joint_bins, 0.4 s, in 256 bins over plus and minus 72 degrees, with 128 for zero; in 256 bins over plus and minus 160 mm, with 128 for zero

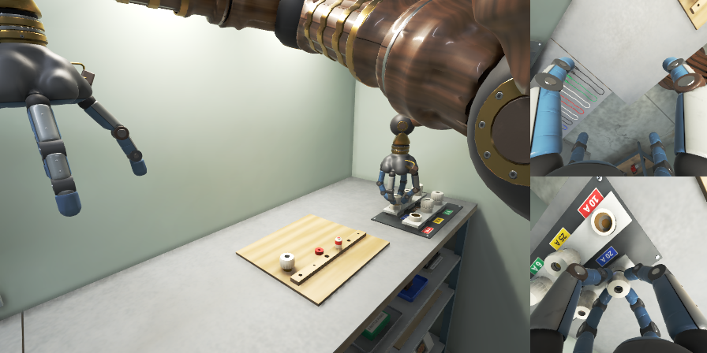R joints 82 100 -114 109 91 -65 21, 541 -555 74, -1 0 -100, 100 8 -1, 36, tips 0 -28 178, 28 -1 178, 0 28 178, -28 0 178. L joints -31 108 78 108 -111 -95 10, 578 453 391, 0 0 -100, 0 -100 0, 195, tips 0 110 179, 110 0 179, 0 -110 179, -110 0 179. Torso joints 319. Base. Camera 95 468 501, 74 -61 -30, -65 -76 -5

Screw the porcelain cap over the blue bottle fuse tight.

127 129 127 127 129 129 200 28 128 128 128 128 128 128 128 128 128 128 128 128 128 128 128 128 128 128 128 255 128 128 128 128 128 128 128 128 128 128 128 128 128 128 128 128
